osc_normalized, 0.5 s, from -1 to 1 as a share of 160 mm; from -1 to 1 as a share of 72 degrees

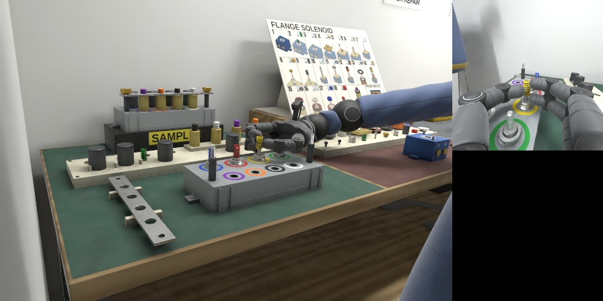R 595 -38 87, -29 96 1, 96 29 0, 6, tips 0 -16 159, 15 12 161, -15 12 160. Base. Camera 55 386 268, 81 -51 -28, -52 -85 4

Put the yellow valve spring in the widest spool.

[0.000, 0.000, 0.000, 0.000, 0.000, 0.000, 0.79, 0.000, -0.040, 0.006, 0.000, 0.052, 0.007, 0.000, 0.040, 0.002, 0.000, 0.000, 0.000]
